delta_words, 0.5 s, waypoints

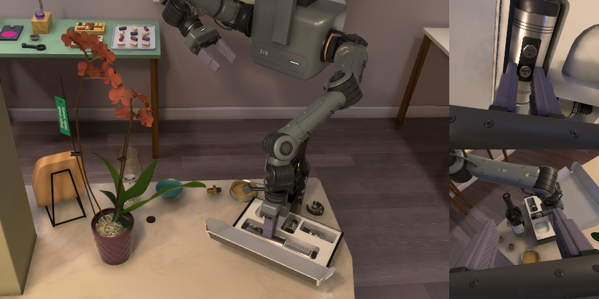R 44 659 1293, 72 47 -52, -59 0 -81, 70. L 214 1087 1031, -2 99 -14, 46 13 88, 20. Base. Camera 1150, 4 60 80, 100 -7 0

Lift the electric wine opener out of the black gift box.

R right 0 L right 1 down 1 tipaway 0 close 20 B500500500
